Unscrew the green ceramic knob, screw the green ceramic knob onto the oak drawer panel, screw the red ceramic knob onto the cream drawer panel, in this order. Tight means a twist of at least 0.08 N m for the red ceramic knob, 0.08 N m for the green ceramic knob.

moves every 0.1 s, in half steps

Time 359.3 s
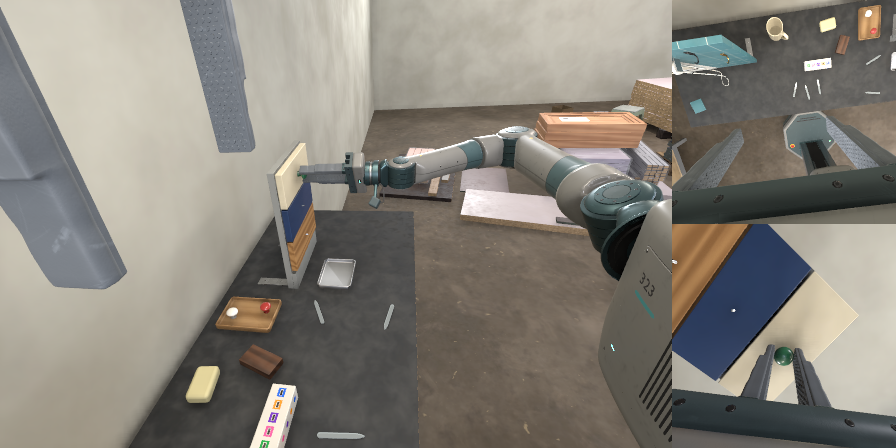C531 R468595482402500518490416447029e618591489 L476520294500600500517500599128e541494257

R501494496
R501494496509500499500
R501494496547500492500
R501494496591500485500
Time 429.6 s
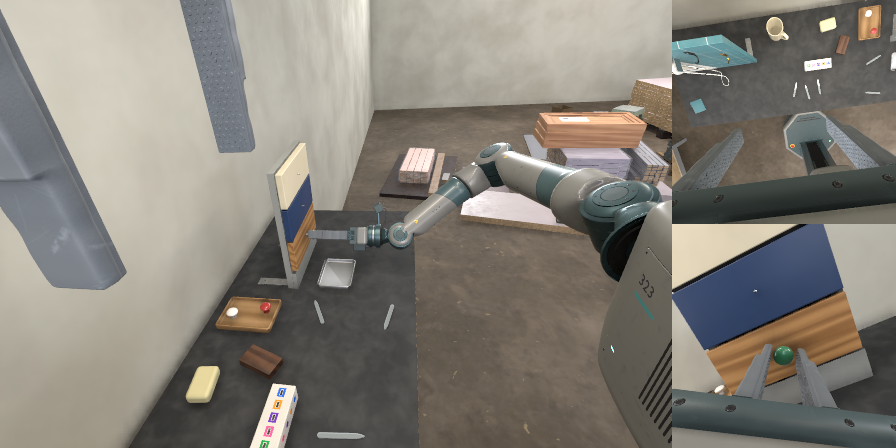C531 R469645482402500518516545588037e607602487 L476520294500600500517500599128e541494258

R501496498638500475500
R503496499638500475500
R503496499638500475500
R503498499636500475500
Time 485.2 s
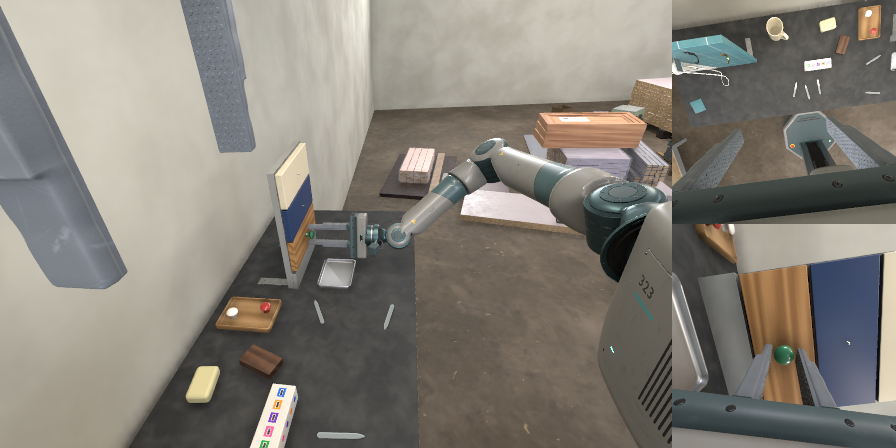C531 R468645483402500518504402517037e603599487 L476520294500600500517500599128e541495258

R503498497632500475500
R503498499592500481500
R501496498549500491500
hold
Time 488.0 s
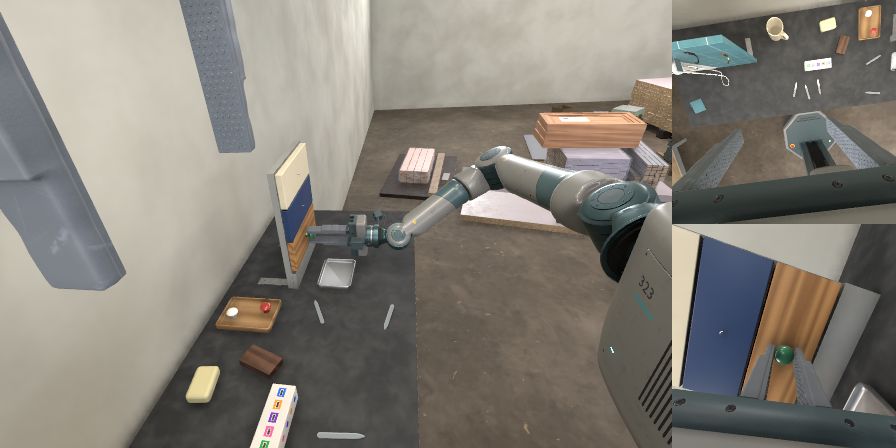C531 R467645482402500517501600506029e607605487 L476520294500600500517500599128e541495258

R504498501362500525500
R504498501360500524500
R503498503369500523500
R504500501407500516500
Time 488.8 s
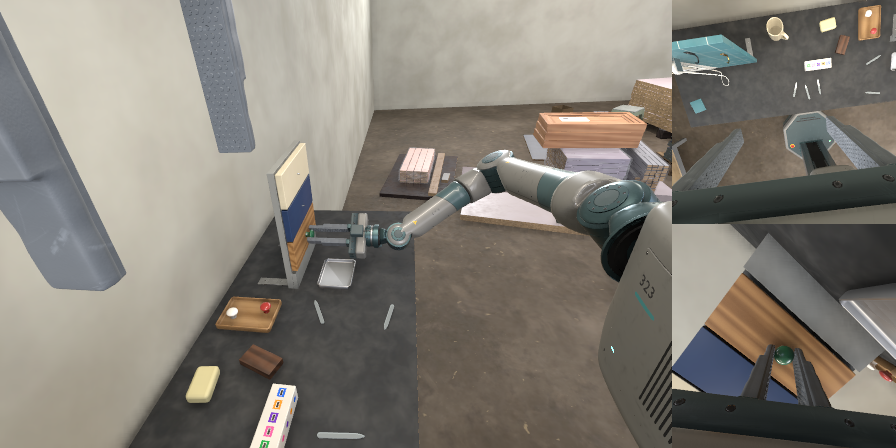C531 R467645482402499517485555418029e608607486 L476520294500600500517500599128e541494258

hold
R504500501505500497514e496496501
R504500501516500497508e496494501
R501496498554500490500
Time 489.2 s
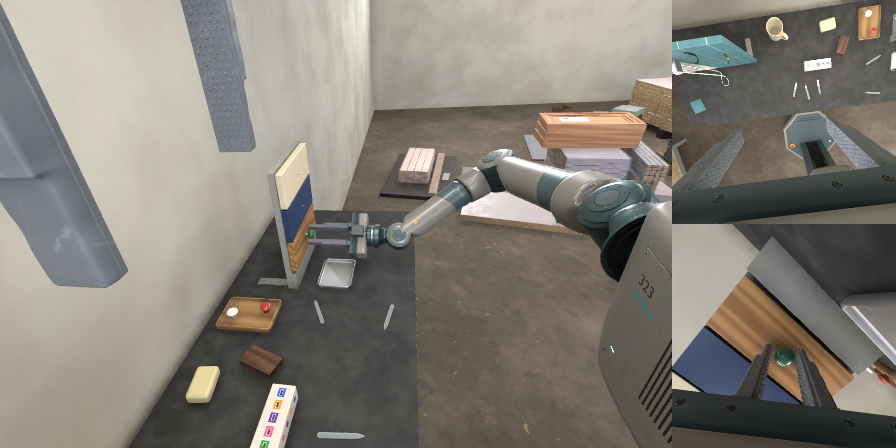C531 R468645483402500518486559421037e608607487 L476520295500600500517500599128e541494258

R501496496594500482500
R499496496623500477500
R501496498634500476500
R501496498636500475500e491490501
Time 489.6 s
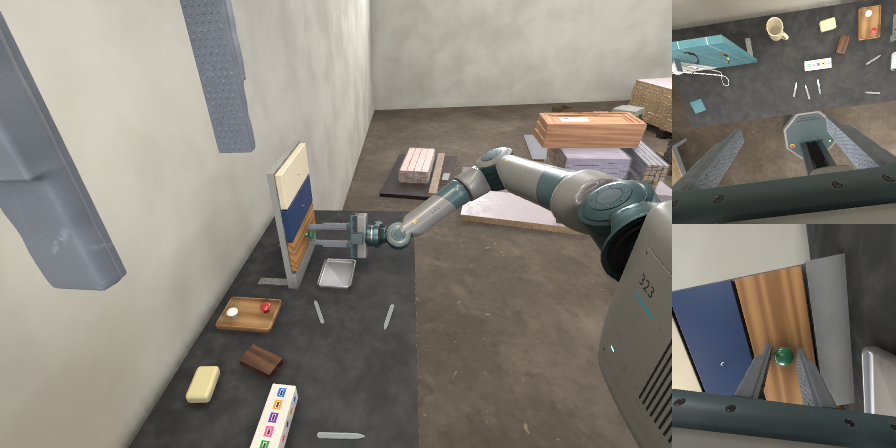C531 R468645483402500517496597477037e608606487 L476520294500600500517500599128e541494258

R503496499636500475500
R501496498636500475500
R501496498638500475500e489490501
R501498496638500475500
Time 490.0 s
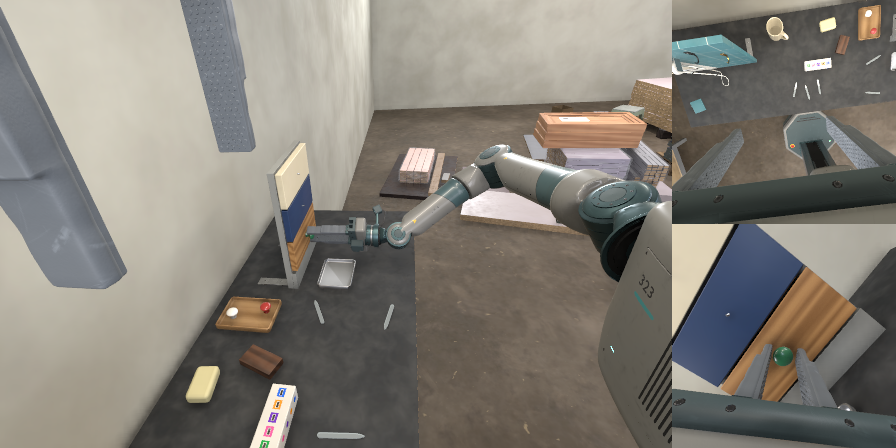C531 R468645483402500518510583555037e607604487 L476520294500600500517500599128e541494258

R501496496638500475500
R501498496638500475500
R503496499638500475500e489490501
R503496499638500475500
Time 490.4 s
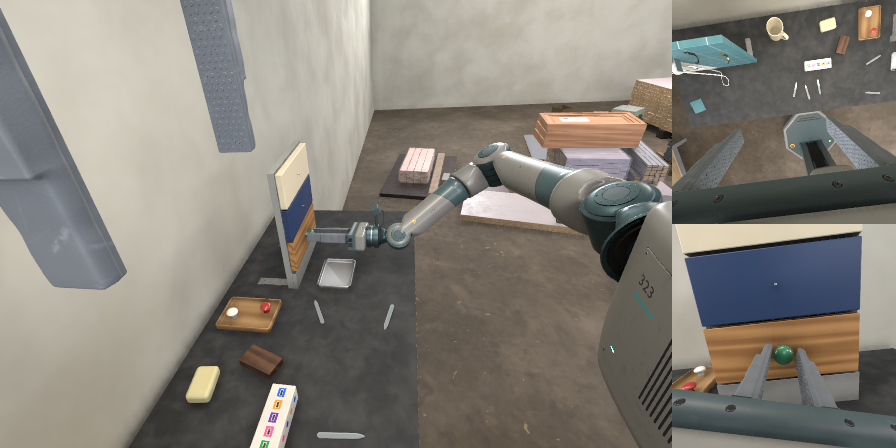C531 R468645483402500518518515597037e605602487 L476520294500600500517500599128e541494258

R503496499638500475500
R501498498636500475500
R501496498636500475500
R501496498636500475500e487488500
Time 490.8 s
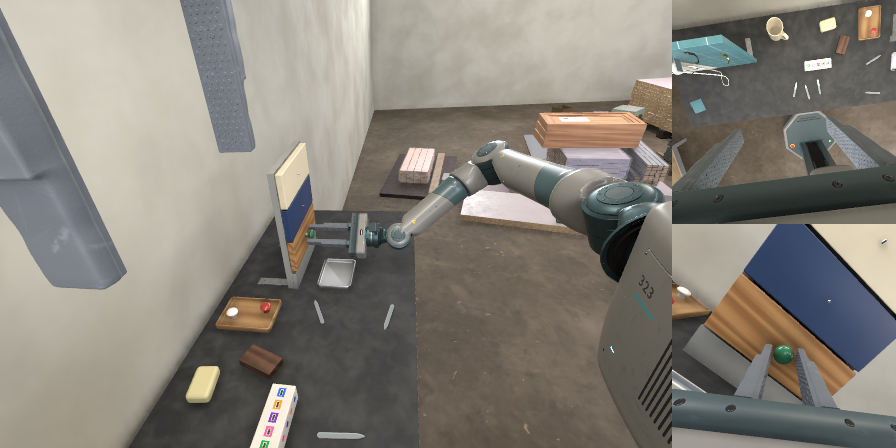C531 R468645483402500518514438577037e604601487 L476520294500600500517500599128e541494258

R501496498638500475500
R501496496639500473500
R503498497639500473500
R503496497638500475500
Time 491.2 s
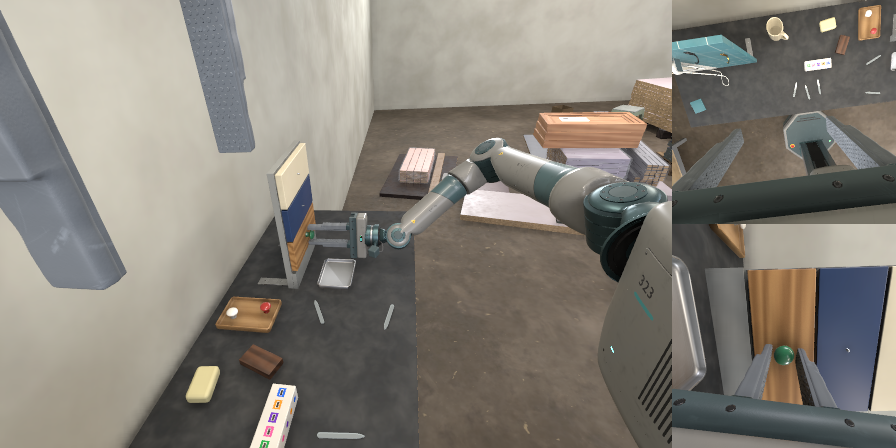C531 R468645482402500518501400507037e603599487 L476520294500600500517500599128e541494258

R503498499629500476500e487488500
R501496498592500483500
R501496498549500491500
hold
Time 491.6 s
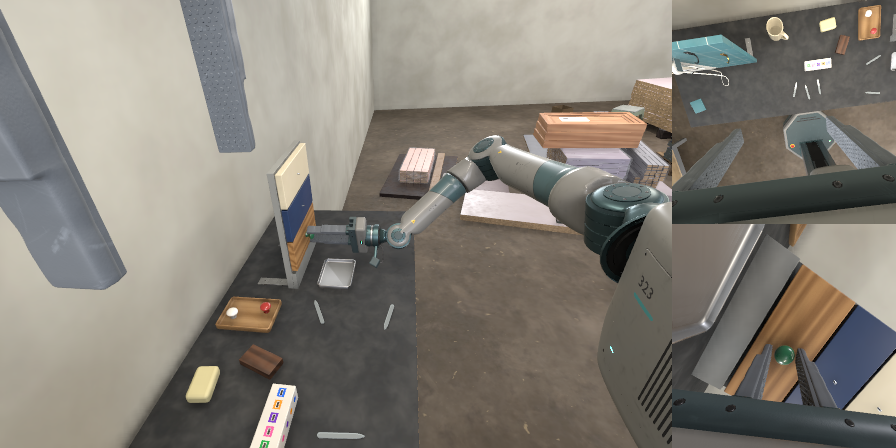C531 R468645483402500518493410458037e602597487 L476520294500600500517500599128e541495258

R501498498504500499494
hold
R501496498500500500494
hold
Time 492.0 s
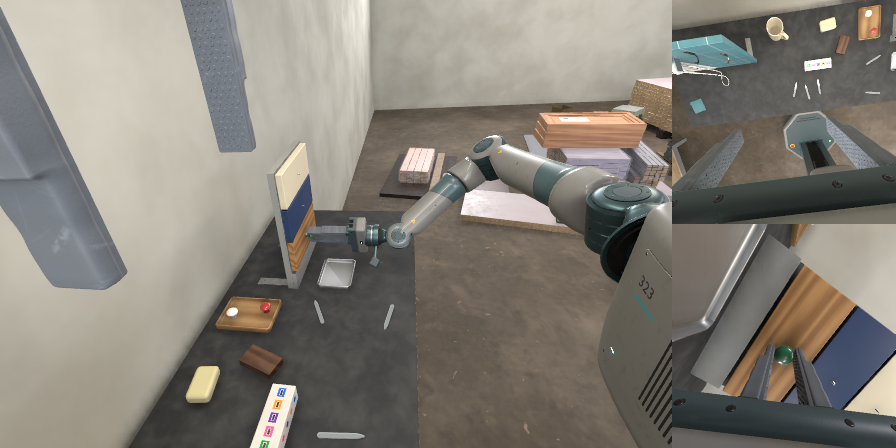C531 R468645482402500518493410457029e602597487 L476520294500600500517500599128e541495258

R503498499494500500500
R503498499455500509500
R503498499411500515494
R503498499379500522500
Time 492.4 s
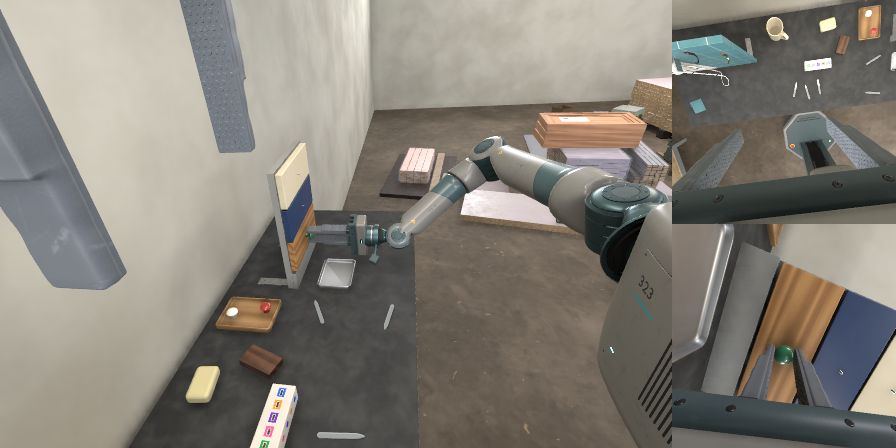C531 R468645483402500518498401487029e603598487 L476520294500600500517500599128e541495258

R503498499366500524500
R503498499362500525500
R501498498362500525500e504508499
R501496498362500525500
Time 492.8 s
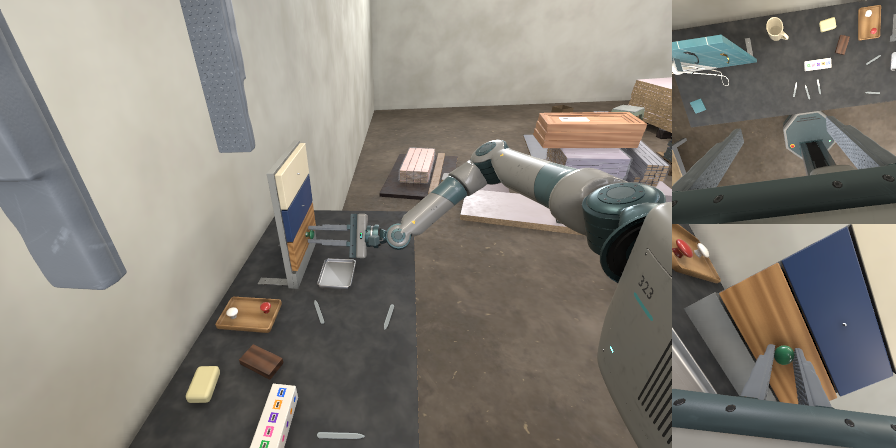C531 R467645482402499518510417555029e604600487 L476520294500600500517500599128e541495258

R503496499362500525500
R503496499362498525500
R503496499362498525500e504508499
R503496499362500525500
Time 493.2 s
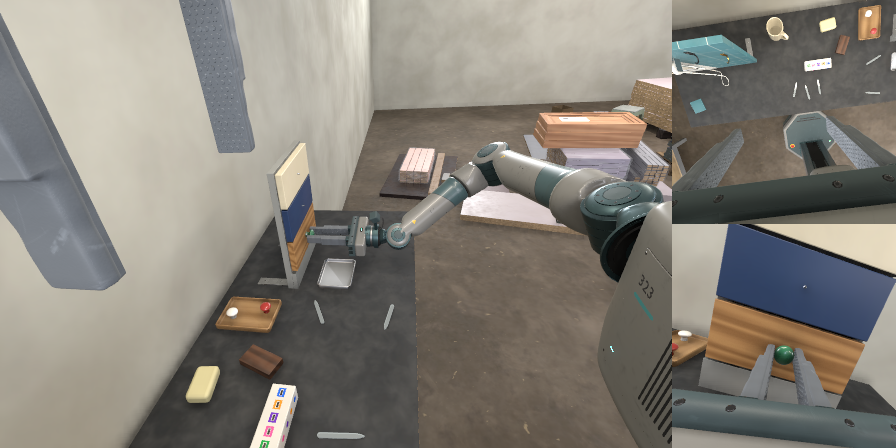C531 R467645482402500518518495598029e605602487 L476520294500600500517500599128e541494258

R503496499362500525500
R502496501361500527500e503510499
R502496501361502527500
R502496501359502526500
